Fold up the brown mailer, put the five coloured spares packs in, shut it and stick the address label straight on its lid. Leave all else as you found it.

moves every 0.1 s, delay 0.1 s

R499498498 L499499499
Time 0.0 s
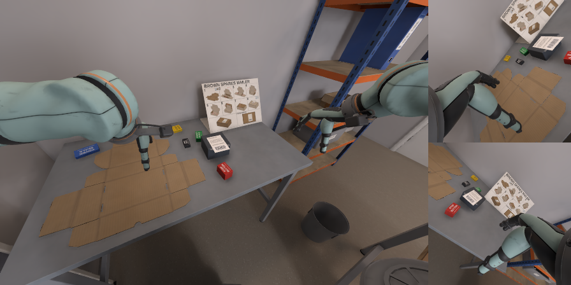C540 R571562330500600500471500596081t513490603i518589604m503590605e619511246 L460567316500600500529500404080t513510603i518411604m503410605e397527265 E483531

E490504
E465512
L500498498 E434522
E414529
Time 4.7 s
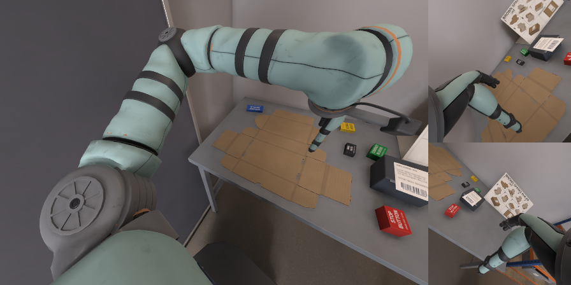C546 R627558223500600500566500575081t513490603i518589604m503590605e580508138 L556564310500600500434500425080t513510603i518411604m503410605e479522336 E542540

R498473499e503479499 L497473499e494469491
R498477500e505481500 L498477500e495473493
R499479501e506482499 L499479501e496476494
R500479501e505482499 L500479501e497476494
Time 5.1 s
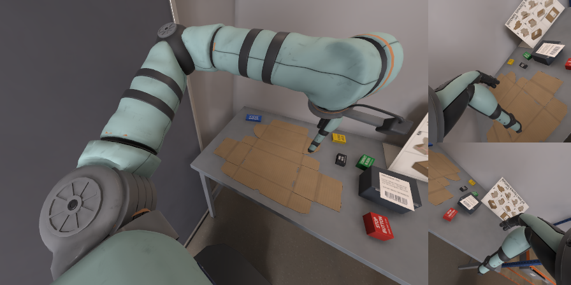C544 R630558227500600501566499575081t513490603i518589604m503590605e584509142 L560564314500600501433501425080t513510603i518411604m503410605e480519336 E542540

R499479500e505483499 L499479500e497477494
R498479499e505483499 L498480500e497478495
R498478500e505482499 L498479500e497477495
R498478500e506483500 L498479500e498477495
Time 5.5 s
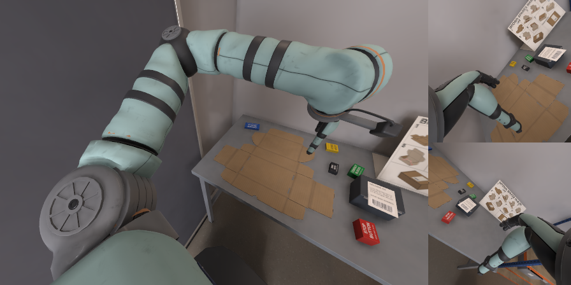C543 R633560230500600501567499575081t513490603i518589604m503590605e588512144 L563565317500600501433501425080t513510603i518411604m503410605e481518337 E542540

R499478500e506483500 L499479500e498477495
R499479501500500500500e506483500 L500479501e499477495
R499481501e505483500 L499481501499500500500e499477496
R499486500e505484500 L498486500e499480497
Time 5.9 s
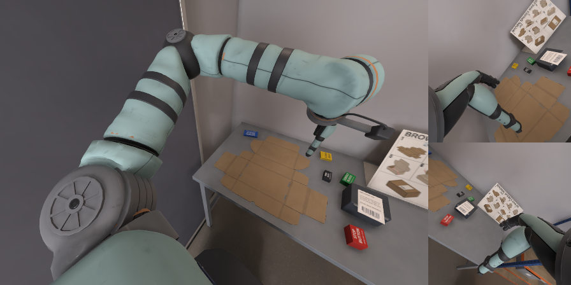C542 R636561233500600500567500575081t513490603i518589604m503590605e592514147 L566567320500600501433501426080t513510603i518411604m503410605e483518337 E542540

R499492500e504490500 L499492500e500487498
R498497500500500500500e502497501
Re500501502 L498500501
hold
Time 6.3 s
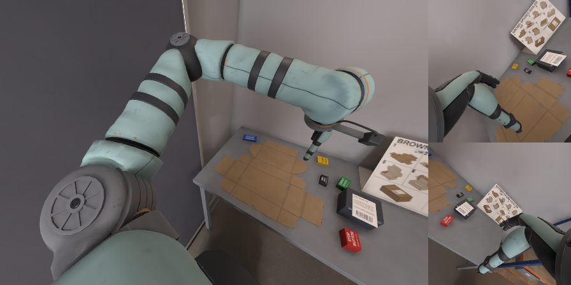C541 R637564234500600500567500575081t513490603i518589604m503590605e595514148 L567570322500600500433500426080t513510603i518411604m503410605e484517338 E542540

hold
hold
R498497499500500500500 L498497499 B504498501
B515493504
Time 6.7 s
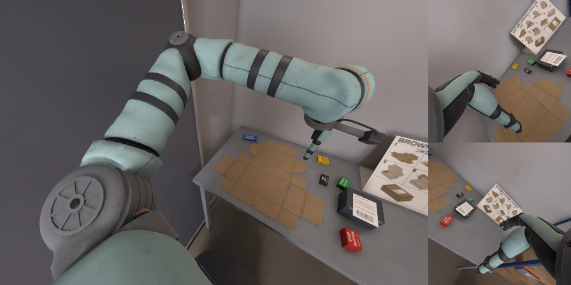C541 R637563234500600500567500575081t513490603i518589604m503590605e594514147 L567569322500600500433500426080t513510603i518411604m503410605e484517337 E542540

B528487508
B539483511
B544481512
B542482511
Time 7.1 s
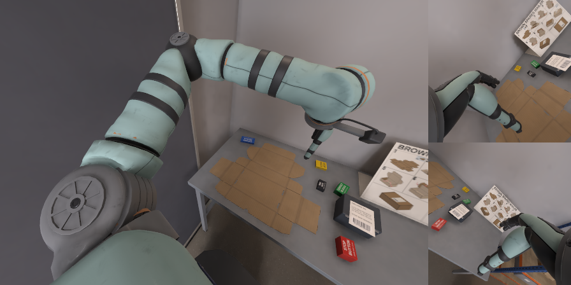C541 R638563234500600501567500574081t513490603i518589604m503590605e594515147 L568569322501600500433501426080t513510603i518411604m503410605e484517338 E542540

B532486509
B518492506
hold
hold
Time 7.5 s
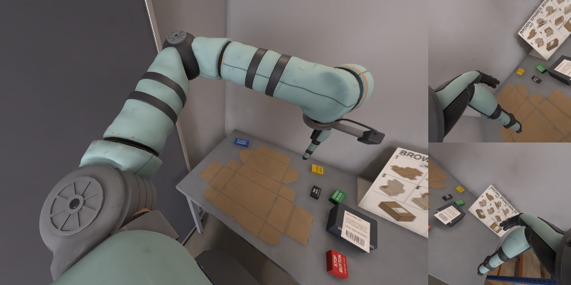C542 R635564233499600500567501575081t513490603i518589604m503590605e588513145 L565570321499600499433499425080t513510603i518411604m503410605e478516335 E542540

hold
hold
R509504504
hold
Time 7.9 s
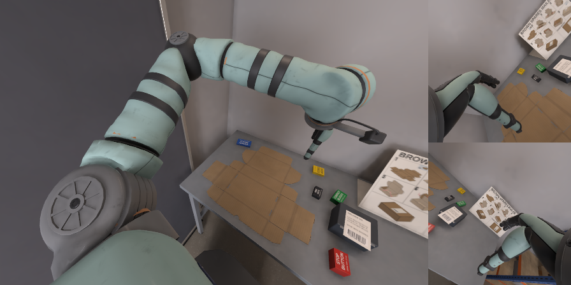C541 R638563234500600500567500574081t513490603i518589604m503590605e596514149 L567568322501600500433500426080t513510603i518411604m503410605e486517338 E542540

hold
hold
hold
hold
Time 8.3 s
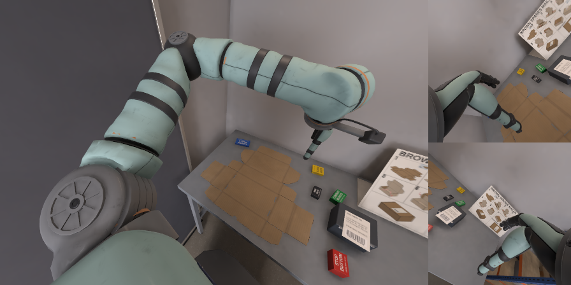C541 R636563234500600500567500575081t513490603i518589604m503590605e593514147 L566569321500600500433500426080t513510603i518411604m503410605e483517337 E542540

R500499500 L499499500
R504502502500499500500
R507505504501498499500
R510507506502497498500
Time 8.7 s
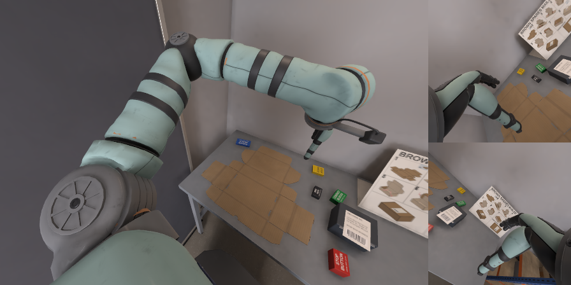C541 R638564234500600500566500575081t513490603i518589604m503590605e595515148 L567569322500600500433500426080t513510603i518411604m503410605e484517338 E542540

R513510508502495498500
R515515511502494497500
R518522515503493496500
R521529519504493495500e527545510
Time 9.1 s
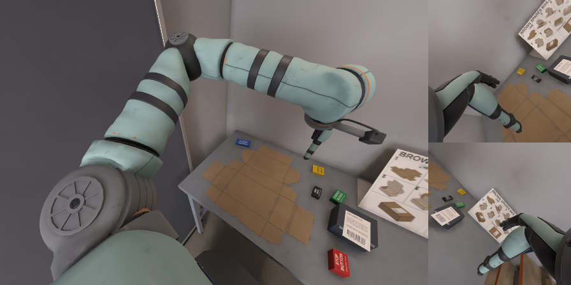C541 R645571239503600504560495580081t513490603i518589604m503590605e603524149 L567569321500600500433500426080t513510603i518411604m503410605e484517337 E542540

R521536524503493495500e526550514
R518542529502492495500e525556521
R514549533502491494500e521562527
R508554539502491494500e515565530
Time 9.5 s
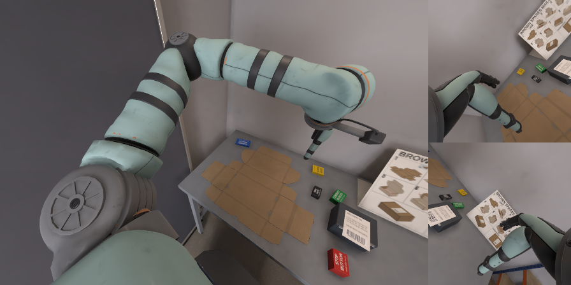C541 R654588250508599508549488586081t513490603i518589604m503590605e614546155 L567569322500600500433500426080t513510603i518411604m503410605e483517338 E542540

R499559543501491494500e509567538
R490560549501491494500e501569543
R484553556503492494500e493566548
R478543563506493494500e486561553
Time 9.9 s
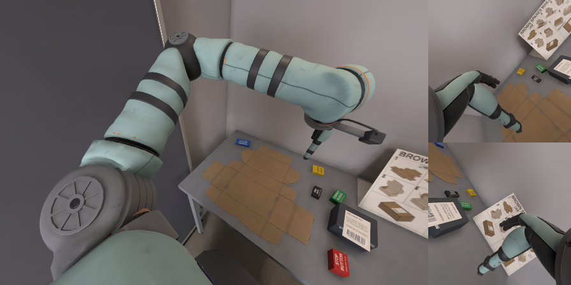C541 R654614271514598512536484592081t513490603i518589604m503590605e618575171 L567569321500600500433500426080t513510603i518411604m503410605e483517337 E542540

R471535566507493495500e479555555
R464530566507494495500e472548556
R457526564506494496500e466541555
R452522560505494497500e463533552
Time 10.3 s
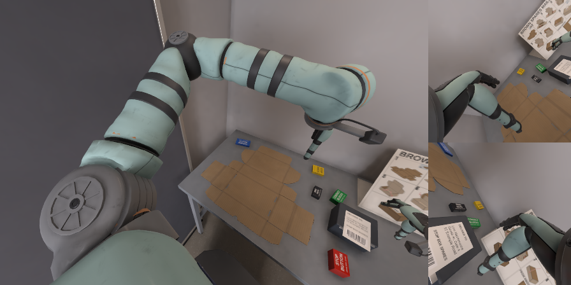C542 R641631299518596522525474593081t513490603i518589604m503590605e609599194 L567569321500600500433500426080t513510603i518411604m503410605e483517337 E542540

R448518555504494497500e461526548
R446514549504493497500e461520543
R447510543503493497500e462514538
R451506537502494497500e466508533
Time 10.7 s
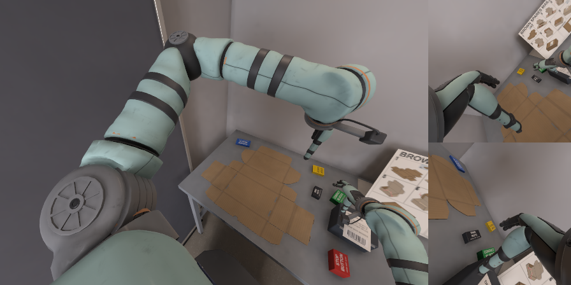C542 R619639322519594529514468594081t513490603i518589604m503590605e593611215 L567569321500600500433500426080t513510603i518411604m503410605e484517337 E542540

R456503530502495498500e471504527
R464501522501496498500e476503520
R473500515501497499500e483501515
R483499509e490500509
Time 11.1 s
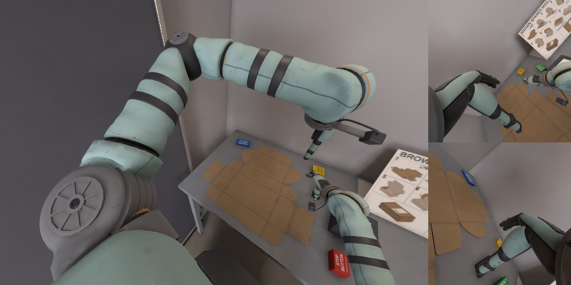C542 R602641335519593532507466594081t513490603i518589604m503590605e580614227 L567569321500600500433500426080t513510603i518411604m503410605e484517337 E542540

Re496499504
hold
hold
hold
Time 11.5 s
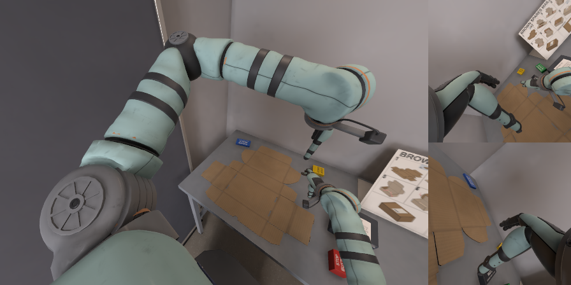C542 R599641337519593533506466594081t513490603i518589604m503590605e577614229 L567569321500600500433500426080t513510603i518411604m503410605e484517337 E542540

R499498499
hold
R499498499
R499497498
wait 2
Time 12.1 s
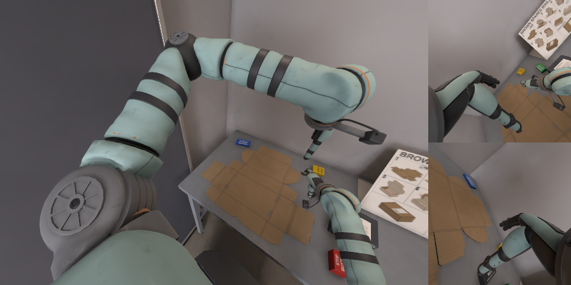C542 R599641337519593533506466594081t513490603i518589604m503590605e577614229 L567569321500600500433500426080t513510603i518411604m503410605e484517337 E542540

hold
L500499498500501500500
L504500496499504500500
L509501492499509500500e506515505
L514501489498515499500e508525508
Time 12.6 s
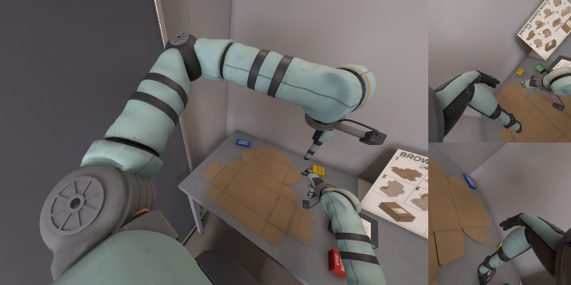C542 R599641337519593533506466594081t513490603i518589604m503590605e577614229 L568569321500600499431499427080t513510603i518411604m503410605e484517337 E542540

L519502488497520498500e509535510
L523501490497524495500e509545511
Re502499501 L524500494497526492500e507552510
L523499503498526489500e504560508
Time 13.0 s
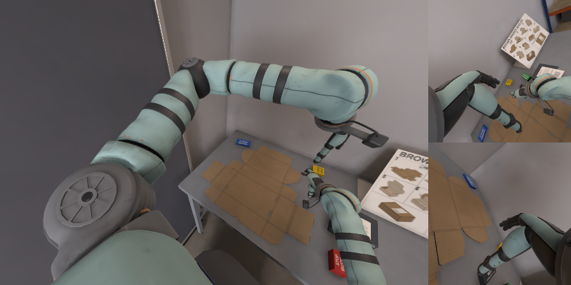C542 R599641337519593533506466594081t513490603i518589604m503590605e577614229 L576570316502600495413500450080t513510603i518411604m503410605e488532341 E542540

R499498499500499499500 L520500517499523485500e500568505
L514505535501519482500e492574501
R499498499500500500500 L505514553504513481500e487579494
R499498500 L493525570506505481500e481579487
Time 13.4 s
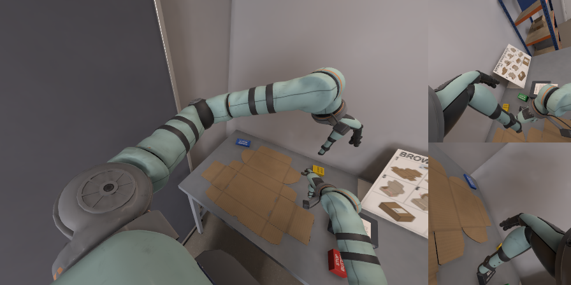C542 R598641337519593533505466594081t513490603i518589604m503590605e577614228 L585571324520598490403518483080t513510603i518411604m503410605e488559343 E542540

L478541583508498484500e475576481
L462558588510493489500e472570474
L446572585511489494500e469563469
L433581575511486499500e468554467
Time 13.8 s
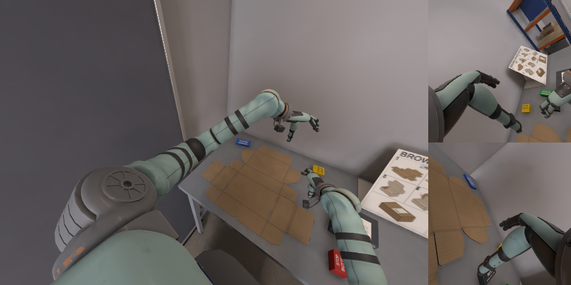C542 R598640337519593533506466594081t513490603i518589604m503590605e577614228 L578588358541591500410541487080t513510603i518411604m503410605e478591335 E542540

L425583561510486504500e470545467
R500498498 L424578545508487507500e474534468
L430567530507489509500e478526472
L444551518505491508500e483518479
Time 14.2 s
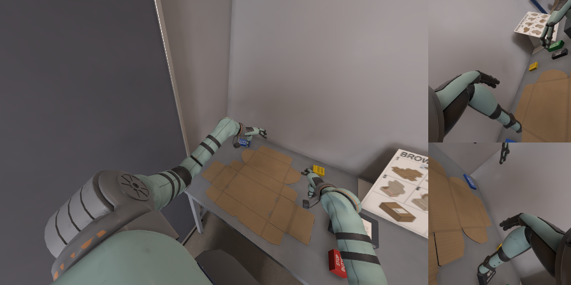C542 R599640336519593533506466594081t513490603i518589604m503590605e578614228 L547623387537591519412541476080t513510603i518411604m503410605e464611321 E542540

L463533509503494506500e490511487
L483513503502497504500
hold
L499499499
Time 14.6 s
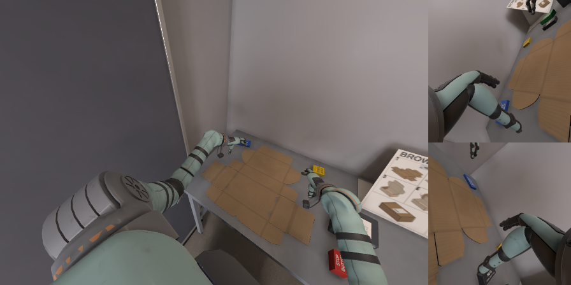C542 R599640337519593533506466594081t513490603i518589604m503590605e578614228 L529639393527592527411535470080t513510603i518411604m503410605e459617315 E542540

hold
hold
L500498498
hold
L501497497
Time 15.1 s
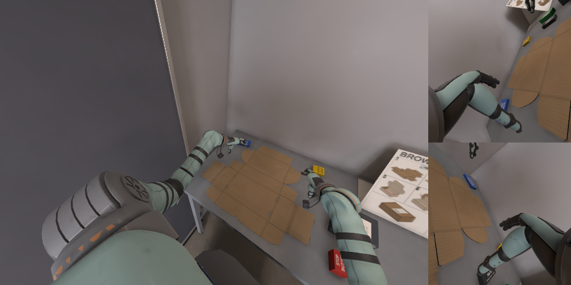C542 R599640337519593533506466594081t513490603i518589604m503590605e578614228 L529640393526593527411534470080t513510603i518411604m503410605e459617314 E542540

L501496497
hold
hold
hold
E488507
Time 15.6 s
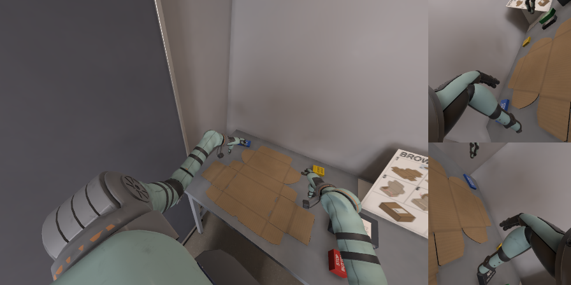C542 R599640337519593533506466594081t513490603i518589604m503590605e578614228 L529639392526593527411534470080t513510603i518411604m503410605e459617314 E542540

E464521
E437536
E425543
E434538
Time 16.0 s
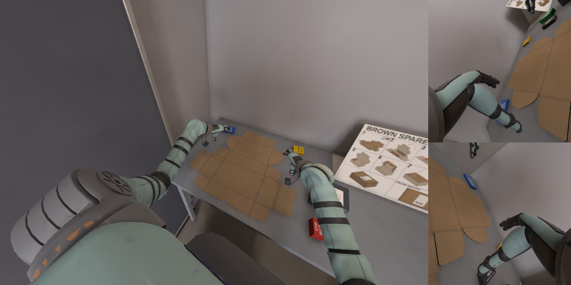C547 R579638353513593535490466593081t513490603i518589604m503590605e577612243 L501637396521593531417534455080t513510603i518411604m503410605e445615307 E532546

hold
hold
hold
hold
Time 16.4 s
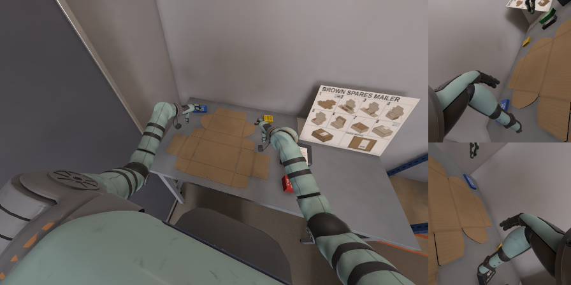C554 R555636366507593537473466590081t513490603i518589604m503590605e573610257 L471635395515593534427534441080t513510603i518411604m503410605e432612297 E522552

hold
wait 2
R499517499t500504501i500496501m500496500e506497502 L499517500
R497536500t500510501i500490501m500490500e510494504 L497536500
R498541500500499500500t500511501i500488501m500488500e504495505 L496541501
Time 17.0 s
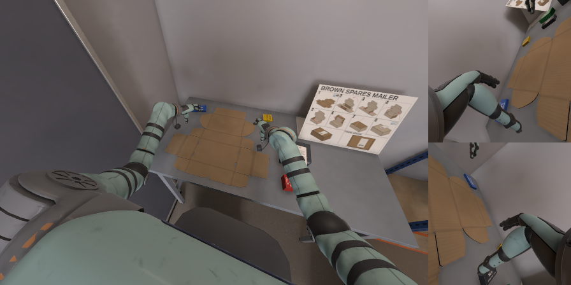C554 R554639367507593537473466590081t513490604i518588605m503589605e574609258 L470638395515593534427534441080t513510603i518411604m503410605e432613297 E522552

R499537499t500506500i500495500m500494500e496497505 L496537501
R499528499t500504500i500496500m500495500e494498505 L498527499
R499517499t500504500m500498500e496498505 L499517498
R500507498t500513501i500492501m500495500e498498503 L500507498
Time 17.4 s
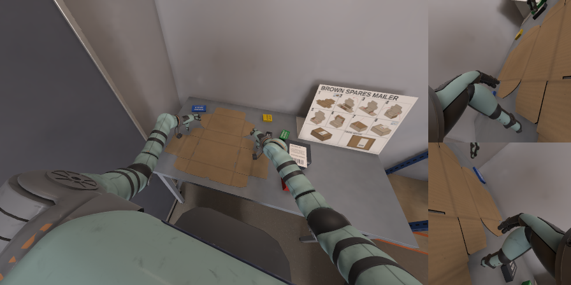C554 R553656367506593537472466590065t513500604i518578606m503579605e573608260 L468655395516593534427534441080t513510603i518411604m503410605e435613296 E522552

Rt500503500i500499500m500499500 L501500499
Rt501511500i500495500m500496500
Rt500495499i500503499m500501500
hold
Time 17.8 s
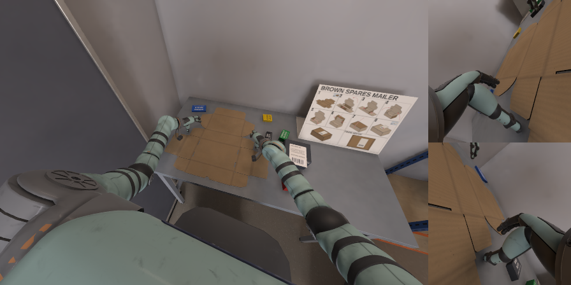C554 R553658367506593537472466590053t513508605i518573606m504575605e573608260 L468657395515593535427534441080t513510603i518411604m503410605e435613297 E522552

hold
L500497499
R502498498t500498500
L500497499
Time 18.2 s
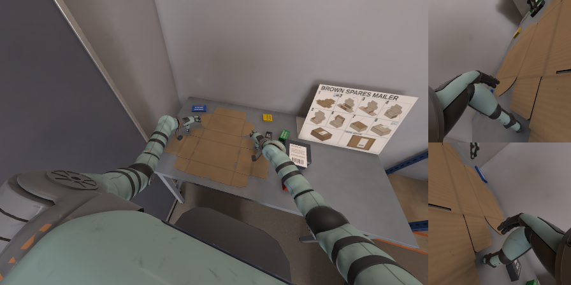C554 R553658367506593537472466590059t513504604i518576605m504576605e573608260 L468657395515593535427534441080t513510603i518411604m503410605e435613297 E522552

hold
R500499499
hold
R498499497 L502498496
R493498494 L505498492
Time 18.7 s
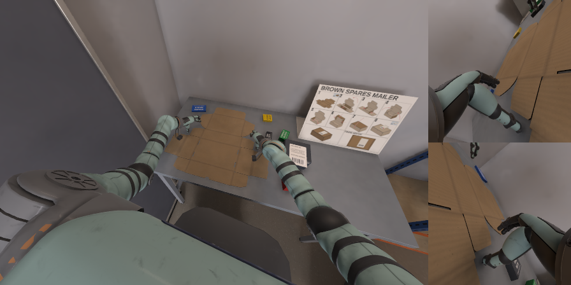C554 R554658367506593537472466590060t512503604i518576605m504576605e573608260 L468657396515593535427534441080t513510603i518411604m503410605e435613297 E522552

R493498487 L506498485
R497498479501500500500 L504498478
R501498475 L502497474
R502499474 L501498473
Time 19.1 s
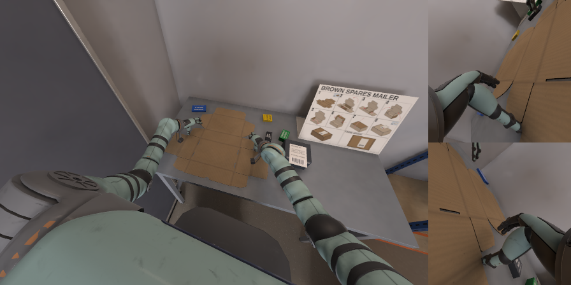C554 R551658362507593537472466590060t512503604i518576605m504576605e573612254 L470657390515593535427534441080t513510603i518411604m503410605e434616291 E522552

R502499474 L502499473500499500500
R502499475 L502499474
R501499475500499500500 L501499474
R502500475e509507478 L501499474e500507475
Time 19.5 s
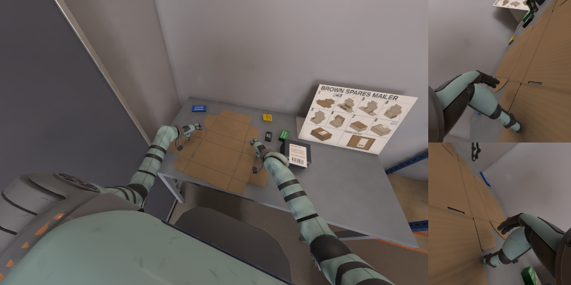C554 R552658351507592538472465589059t513504604i518576605m504576605e575618243 L470656379515593535428534440080t513510603i518411604m503410605e432621280 E522552

R502500475e513504479 L502498474e502507475
R502500474t500498500e512503479 L502498474
R501499474t500497500 L501499474
R501499475 L501499474e488501478
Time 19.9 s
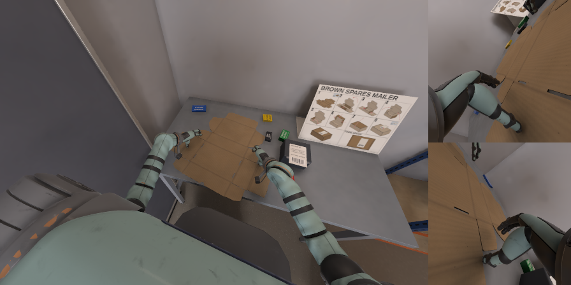C554 R553658340507592538471466589059t513504604i518576605m504576605e579620233 L471656367515593535428534440080t513510603i518411604m503410605e432624269 E522552

R502500475 L501499474e486500478
R502500475 L501499473e492500476
R503494482499500502500 L501493479
R504483494498501505500 L501482490500501500500
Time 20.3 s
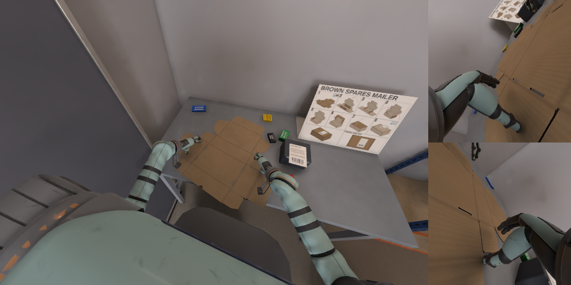C554 R553658329507592538471466589060t512503605i518576605m504576605e581622223 L471656356515593535428534440080t513510603i518411604m503410605e428624258 E522552

R505479501495504510500t500499500 L506480487500505501500
R505483503492506517500t500501500 L513487471500511502500
R504488502490508522500 L518494459500514502500
R503489501489510525500 L519496454500514502500e492497477
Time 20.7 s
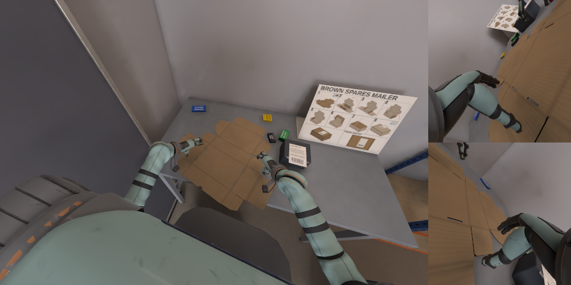C554 R555652328493595531481469593061t512502604i518576605m504576605e583621223 L474650348516593534422533446080t513510603i518411604m503410605e425623253 E522552

R503490500488511527500 L519496454499514502500e493496478
R503492500487510528500 L520496454499515502500e492495480
R503492500487510527500 L520496454499515502500
R503493500488510527500 L519497455499515502500
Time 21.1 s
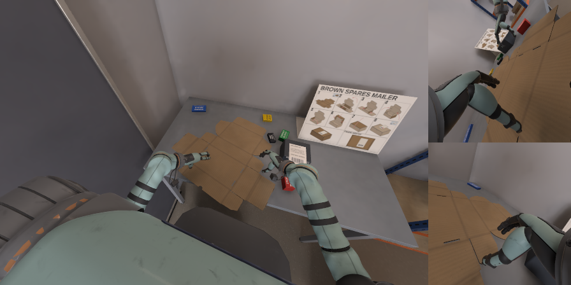C553 R555648329459590517506484599061t513503604i518576605m504576605e585620227 L483649328519593530412530464080t513510603i518411604m503410605e422622244 E522552

R502493500488511527500 L519497455499515502500
R502493500488511527500 L519497455500514502500e497495483
R502493499488510527500 L518499456500514502500e500496484
R502494499487510527500 L518503459499513502500e499496487
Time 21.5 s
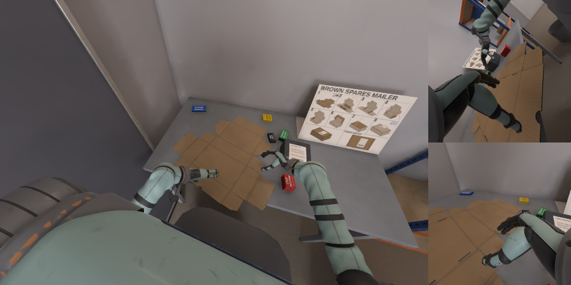C554 R555644329428568511524510597061t513503604i518576605m504576605e585620228 L491648308521594526405526483080t513510603i518411604m503410605e419619236 E522552

R502495499487511527500 L513511470499510501500e499497491
R501495499488511527500 L506520485e500498495
R500496499491508521500 L501520495499502500500e500500499
R500497499 L500509499
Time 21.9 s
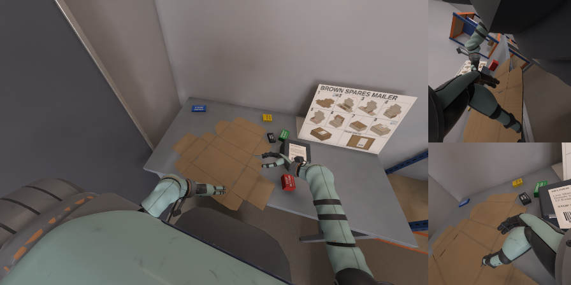C554 R555641329407535514528540587060t513503604i518576605m504576605e584620228 L497653296523595522403524496080t513510603i518411604m503410605e419618231 E522552

R500498499499501502500
hold
hold
hold
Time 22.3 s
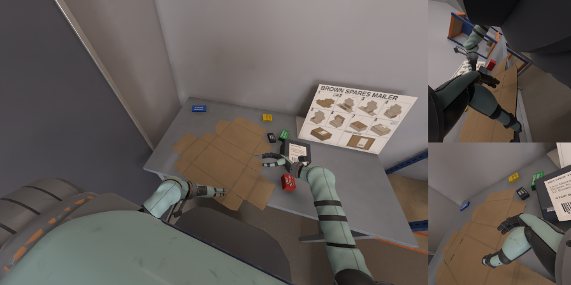C554 R555640328405528516527545585060t513503604i518576605m504576605e584620228 L497655295523595522403524497080t513510603i518411604m503410605e419618231 E522552

R499499500 L499499500
L499500500
R499499500
R499499500 L500499500
L500499500
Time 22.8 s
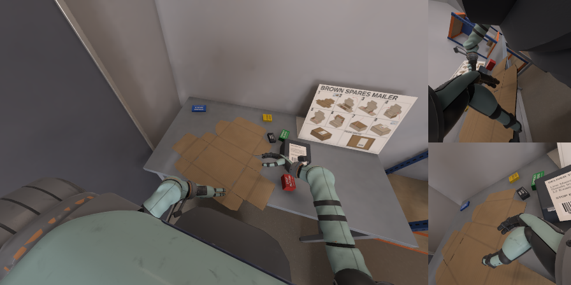C554 R555641329405528516527545585060t513503604i518576605m504576605e584620228 L497656296523595522403524497080t513510603i518411604m503410605e419618231 E522552

hold
L500496502
L501481513
R500499500501499498500 L501468527500499500500
R501500501504497486500 L499475541500497499500e504509537
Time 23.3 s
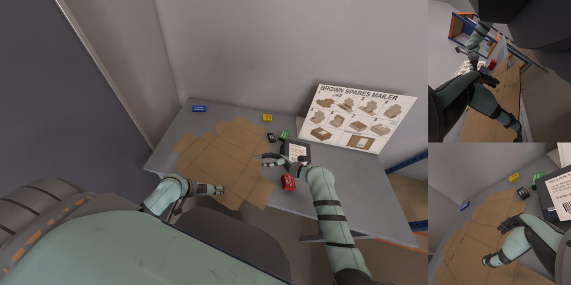C553 R555641329405528516527545585060t513503604i518576605m504576605e584620228 L497652298523595522403524497080t513510603i518411604m503410605e419619235 E522552

R501500502507495474500 L496488550500495498500e505507539
R501499503508494469500 L494496552500494498500e504505539
R501500502508494468500 L494498552500494498500e505503539
R500500501508494468500 L494498552500495498500e506501538
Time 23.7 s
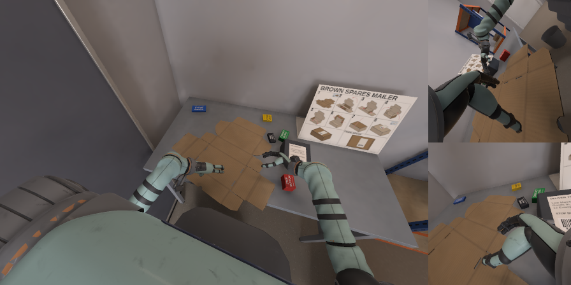C554 R556642329418556514533527590060t513503604i518576605m504576605e585620228 L495646319524595522404526491080t513510603i518411604m503410605e420622251 E522552

R500500501508494469500 L493498553501494498500e507499537
R500501501508494469500 L493499553501494498500e508498536
R499502501508494470500 L494499552501494498500e510497536
R499502501508494471500 L494498552501494498500e511495535
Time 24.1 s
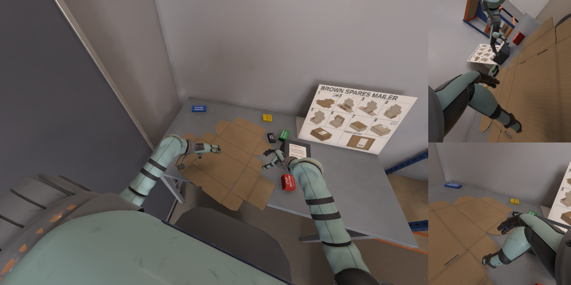C554 R557644330452586516531499595060t513503604i518576605m504576605e584620229 L493646342525594524406529483080t513510603i518411604m503410605e423622269 E522552

R500503500508494472500 L494498552501494498500e512492535
R500504500507495473500 L494499552500494499500e514490536
R499505500507496475500 L493499551500494499500
R499507500506496477500 L494501551501494499500
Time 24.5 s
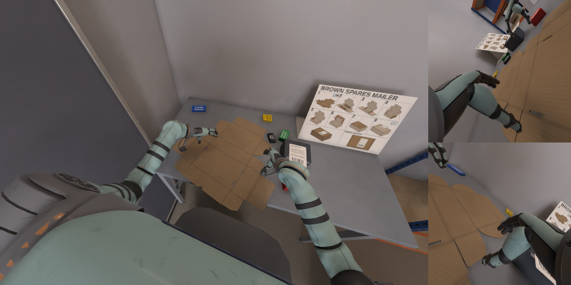C554 R558647331490596525518477596060t513503604i518576605m504576605e582621228 L490646366526593525409532475080t513510603i518411604m503410605e428618285 E522552

R500510499505496479500 L494505547501494499500
R501518499504497486500 L496516531501496499500
R500524499502498493500 L498527513501498500500
R500521499 L499526502
